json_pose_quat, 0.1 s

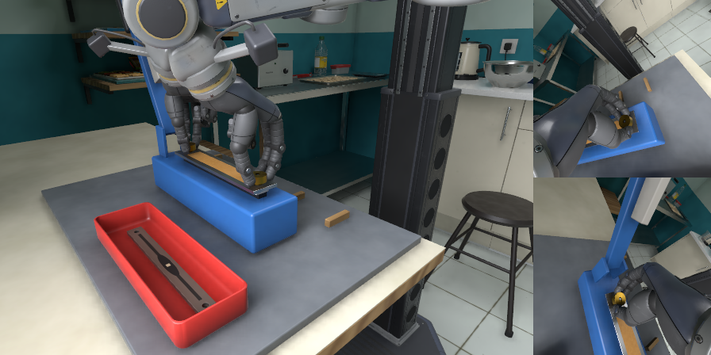R 504 -100 113, 1 0 -100, -70 -71 0, 17, tips 14 31 124, 24 62 125, 7 63 125, -10 42 56, -22 42 51. L 502 99 113, 0 0 -100, 98 19 0, 17, tips 17 -30 124, 24 -63 125, 6 -62 125, -10 -43 56, -22 -42 51. Base. Camera 773 451 286, -59 -72 -38, -77 64 -1
{"right": {"position": [0.504, -0.100, 0.113], "rotation": [0.000, -0.925, 0.381, -0.005], "gripper": 0.017, "thumb": [0.014, 0.031, 0.124], "index": [0.024, 0.062, 0.125], "middle": [0.007, 0.063, 0.125], "ring": [-0.010, 0.042, 0.056], "little": [-0.022, 0.042, 0.051]}, "left": {"position": [0.502, 0.099, 0.113], "rotation": [0.001, -0.637, -0.771, 0.001], "gripper": 0.017, "thumb": [0.017, -0.030, 0.124], "index": [0.024, -0.063, 0.125], "middle": [0.006, -0.062, 0.125], "ring": [-0.010, -0.043, 0.056], "little": [-0.022, -0.042, 0.051]}, "base": [0.000, 0.000, 0.000]}

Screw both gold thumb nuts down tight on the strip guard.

{"right": {"rotation": [0.001, -0.922, 0.387, -0.002], "gripper": 0.002, "thumb": [0.017, 0.046, 0.119], "index": [0.023, 0.056, 0.123], "middle": [0.006, 0.054, 0.121], "ring": [-0.010, 0.041, 0.057]}, "left": {"position": [0.502, 0.100, 0.113], "rotation": [-0.002, -0.639, -0.769, 0.001], "gripper": 0.002, "thumb": [0.015, -0.046, 0.119], "index": [0.023, -0.055, 0.123], "middle": [0.006, -0.054, 0.122], "little": [-0.021, -0.042, 0.051]}, "base": [0.000, 0.000, -0.001]}
